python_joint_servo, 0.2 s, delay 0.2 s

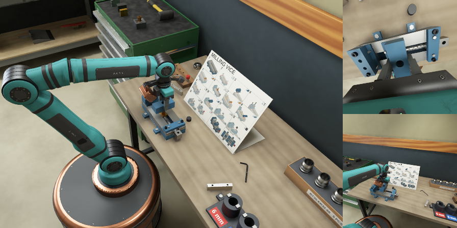R joints 12 -31 128 0 83 168, 336 -58 925, -1 0 -100, -1 -100 0, 40. Camera -142 -941 1842, 36 62 -70, 87 -50 1
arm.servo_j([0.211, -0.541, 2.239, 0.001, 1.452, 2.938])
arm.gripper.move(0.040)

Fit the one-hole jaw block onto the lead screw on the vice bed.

arm.servo_j([0.214, -0.545, 2.241, 0.001, 1.455, 2.935])
arm.gripper.move(0.030)
